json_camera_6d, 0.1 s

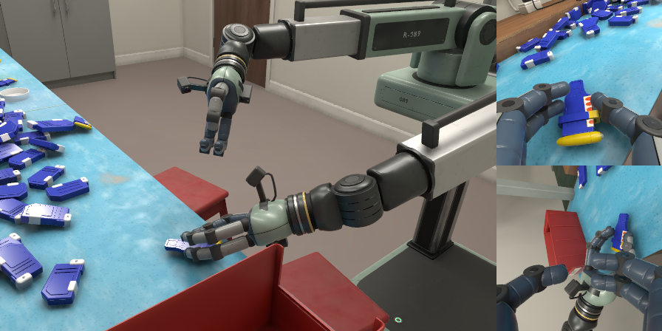R -58 -37 661, -15 78 -60, -9 59 80, 21, tips 0 -20 130, 12 19 130, -12 19 131. L -78 111 648, -95 25 20, 15 -20 97, 24, tips 0 21 145, 12 -18 146, -12 -23 147. Camera 434, 4 -88 -48
{"right": {"position": [-0.058, -0.037, 0.661], "rotation": [-0.984, -0.176, 0.014, -0.095, 0.595, 0.798], "gripper": 0.021, "thumb": [0.000, -0.020, 0.130], "index": [0.012, 0.019, 0.130], "middle": [-0.012, 0.019, 0.131]}, "left": {"position": [-0.078, 0.111, 0.648], "rotation": [-0.283, -0.948, -0.148, 0.150, -0.196, 0.969], "gripper": 0.024, "thumb": [0.000, 0.021, 0.145], "index": [0.012, -0.018, 0.146], "middle": [-0.012, -0.023, 0.147]}}

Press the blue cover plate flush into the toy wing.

{"right": {"position": [-0.051, -0.057, 0.663], "rotation": [-0.983, -0.181, 0.015, -0.070, 0.455, 0.888], "gripper": 0.022, "thumb": [0.000, -0.020, 0.129], "index": [0.012, 0.019, 0.130], "middle": [-0.012, 0.019, 0.131]}, "left": {"position": [-0.079, 0.117, 0.652], "rotation": [-0.284, -0.947, -0.148, 0.150, -0.196, 0.969], "gripper": 0.010, "thumb": [0.000, 0.019, 0.145], "index": [0.012, -0.019, 0.146], "middle": [-0.012, -0.020, 0.146]}}
